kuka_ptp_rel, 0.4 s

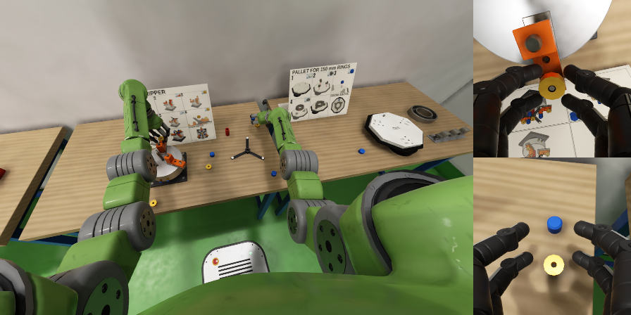R joints 14 24 47 12 42 -45 62, 797 -290 71, 76 14 -63, 17 -98 0, 45, tips 18 -31 146, 18 31 146, -18 31 146, -18 -30 146. L joints 5 49 21 35 48 -132 -61, 684 245 133, 0 0 -100, 26 97 0, 20, tips 18 19 147, 18 -18 146, -18 -18 147, -18 19 146. Torso joints 742. Base. Camera 106 -15 727, 54 -11 -83, -21 -98 0

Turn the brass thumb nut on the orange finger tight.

R: PTP_REL {A1 0.00, A2 0.07, A3 -0.08, A4 -0.02, A5 0.01, A6 0.02, A7 -0.02}
L: PTP_REL {A1 0.06, A2 0.32, A3 1.58, A4 -2.22, A5 -0.04, A6 0.31, A7 9.34}
L: GRIP(19.9)
L: SET_ring({ring_x 0.0, ring_y -1.2, ring_z -0.2})
